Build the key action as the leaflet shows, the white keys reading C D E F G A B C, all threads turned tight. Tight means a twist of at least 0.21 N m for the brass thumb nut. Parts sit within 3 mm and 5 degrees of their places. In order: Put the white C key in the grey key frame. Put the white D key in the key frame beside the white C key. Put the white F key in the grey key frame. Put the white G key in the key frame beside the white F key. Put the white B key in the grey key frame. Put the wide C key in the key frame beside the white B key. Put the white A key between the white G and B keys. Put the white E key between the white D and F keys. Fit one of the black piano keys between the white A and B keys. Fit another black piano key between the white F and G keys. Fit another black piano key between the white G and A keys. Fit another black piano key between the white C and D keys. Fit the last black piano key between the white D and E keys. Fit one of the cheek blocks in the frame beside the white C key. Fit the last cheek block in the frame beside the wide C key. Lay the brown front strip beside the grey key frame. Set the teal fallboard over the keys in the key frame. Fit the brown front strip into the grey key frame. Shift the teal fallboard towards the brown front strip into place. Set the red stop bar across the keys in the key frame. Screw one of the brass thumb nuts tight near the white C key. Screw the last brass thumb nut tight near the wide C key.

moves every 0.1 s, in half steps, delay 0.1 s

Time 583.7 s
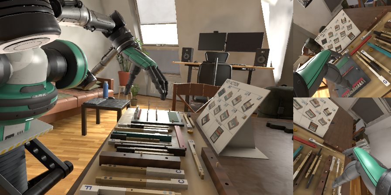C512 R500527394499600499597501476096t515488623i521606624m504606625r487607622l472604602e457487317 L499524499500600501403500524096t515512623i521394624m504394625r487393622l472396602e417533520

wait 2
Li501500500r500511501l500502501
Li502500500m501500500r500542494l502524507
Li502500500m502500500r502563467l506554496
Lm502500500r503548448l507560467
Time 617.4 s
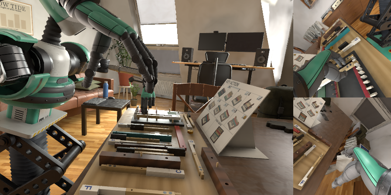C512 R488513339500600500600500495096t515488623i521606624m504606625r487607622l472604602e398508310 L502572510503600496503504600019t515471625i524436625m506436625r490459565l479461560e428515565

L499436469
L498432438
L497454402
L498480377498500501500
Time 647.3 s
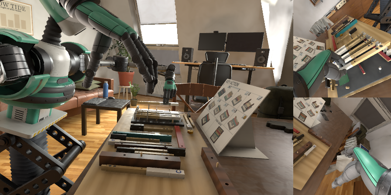C512 R488513339500600500600500495096t515488623i521606624m504606625r487607622l472604602e397508311 L532564539495600495502505600007t515464624i523442626m506442625r490457556l478458550e460510548

hold
L500500500
L500504500
L500508500
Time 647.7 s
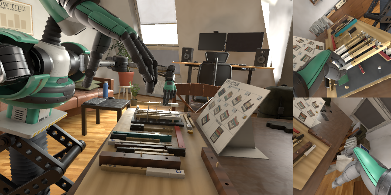C512 R488513339500600500600500495096t515488623i521606624m504606625r487607622l472604602e397508310 L532565539495600496502505600007t515464624i523442626m506442625r490457556l478458550e460510548

L499510498501502502500
L499510498
L497512500
L498512501498500501500
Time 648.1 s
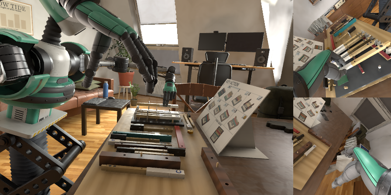C512 R488513339500600500600500495096t515488623i521606624m504606625r487607622l472604602e397508310 L532567539494600496503504600007t515464624i523442626m506442625r490457556l478458550e460511547

L498512501
L500510500
L500510500
L499510498
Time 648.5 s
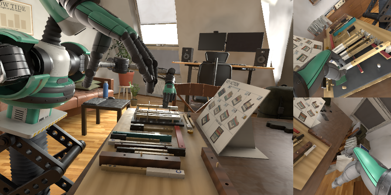C512 R488513339500600500600500495096t515488623i521606624m504606625r487607622l472604602e397508310 L532569539493600496503505600007t515464624i523442626m506442625r490457556l478458550e461512547

L499510498
L500510500
L500510500
L500512500
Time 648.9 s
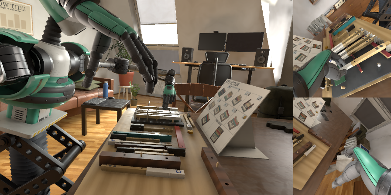C512 R488513339500600500600500495096t515488623i521606624m504606625r487607622l472604602e397508310 L532572539493600496503505600007t515464624i523442626m506442625r490457556l478458550e461513547

L500510500
L500510500
hold
hold
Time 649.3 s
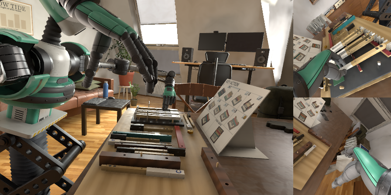C512 R488513339500600500600500495096t515488623i521606624m504606625r487607622l472604602e397508310 L532574539493600496503505600007t515464624i523442626m506442625r490457556l478458550e461514546

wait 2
Lt501490497i499506498m500504499
Lt500498500i500501500m500501500
Lt500501500i500499500m500499500
Lt500501500i500499500m500499500
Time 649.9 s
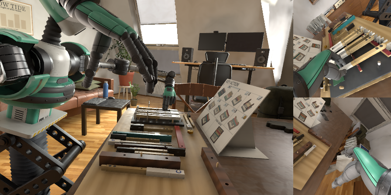C512 R488513339500600500600500495096t515488623i521606624m504606625r487607622l472604602e397508310 L532574539493600496503505600009t515465625i523442626m506441626r490457556l478458550e461514546

Lt500501499i500498499m500498499
Lt500502500i500497500m500497500
Lt500505500i500495500m500495500r500501502l501501502
Lt500504500i500496500m500497500r500503504l500501503
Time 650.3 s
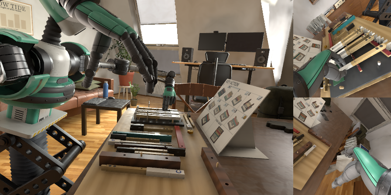C512 R488513339500600500600500495096t515488623i521606624m504606625r487607622l472604602e397508310 L532574539493600496503505600013t515467624i524439626m506439625r490457556l478458550e461514546

Lr500502506l501502506
Lr500501504l500501503
hold
Lr500500502l500500502
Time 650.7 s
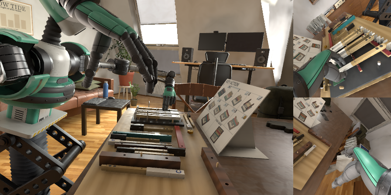C512 R488513339500600500600500495096t515488623i521606624m504606625r487607622l472604602e397508310 L532574539493600496503505600020t515471624i524435626m506436625r490460562l478460556e461514546

hold
Lr500500502
L500492500r500500502l501500502
L500478500r500500502
L500458500
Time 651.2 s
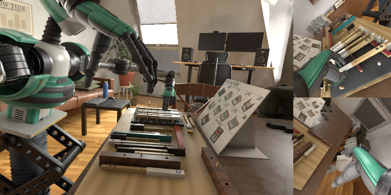C512 R488513339500600500600500495096t515488623i521606624m504606625r487607622l472604602e397508310 L532573539493600496503505600020t515471624i524435626m506436625r490460565l479460559e461514546

L497438500l500501501
L498432501
L498444501e497474503
L500464500
